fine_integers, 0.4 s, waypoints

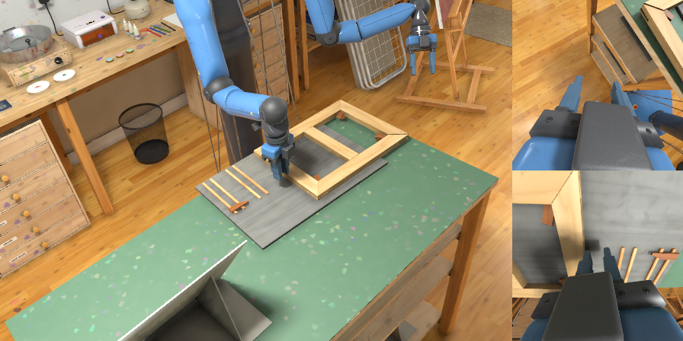R 474 -221 62, 0 1 -100, 26 -97 -1, 24. L 418 455 95, 50 -36 -79, -59 -81 0, 55. Base. Camera 1387 -829 1028, -66 38 -65, 58 81 -11
47350,-22118,6218,-31076,-4085,-71,2364,41850,45493,9486,26554,-8706,9175,5466,0,0,0

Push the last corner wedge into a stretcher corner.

46987,-31537,6261,-29963,9426,13,2364,41852,45498,9484,26560,-8706,9170,5466,-3,-1,-1
